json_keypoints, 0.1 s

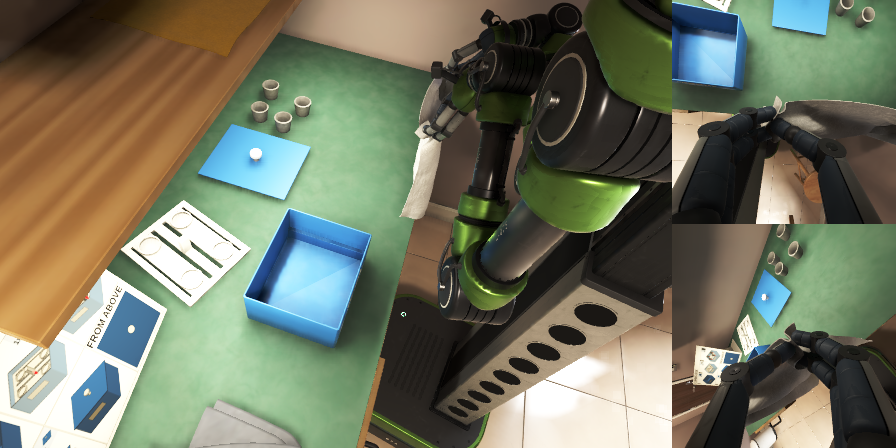R 311 -288 352, 65 27 -71, -42 -65 -63, 0, tips 0 4 141, 12 16 144, -12 14 145. L 274 -93 353, 35 0 -94, 19 -98 7, 0, tips 0 -6 140, 12 -16 145, -12 -16 145. Base. Camera 183 618 934, 21 -54 -81, -88 -47 9
{"right": {"points": [232.4, -320.2, 436.6, 315.0, -281.3, 358.0, 306.6, -294.4, 345.3], "thumb": [0.0, 3.6, 141.5], "index": [11.5, 16.2, 144.5], "middle": [-11.5, 13.6, 145.2]}, "left": {"points": [232.8, -93.0, 465.4, 276.4, -102.7, 353.6, 272.6, -83.1, 352.2], "thumb": [0.0, -5.7, 140.2], "index": [11.5, -16.4, 144.5], "middle": [-11.5, -16.2, 144.9]}, "base": [0.0, 0.0, 0.000]}

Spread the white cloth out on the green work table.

{"right": {"points": [232.6, -320.4, 436.5, 315.1, -281.5, 358.0, 306.7, -294.5, 345.3], "thumb": [0.0, 20.0, 130.1], "index": [11.5, 0.9, 138.7], "middle": [-11.5, -4.0, 137.9]}, "left": {"points": [233.1, -93.1, 465.5, 276.5, -102.9, 353.6, 272.7, -83.1, 352.2], "thumb": [0.0, -20.6, 130.2], "index": [11.5, -2.1, 139.2], "middle": [-11.5, -1.9, 139.6]}, "base": [-0.1, 0.1, 0.000]}
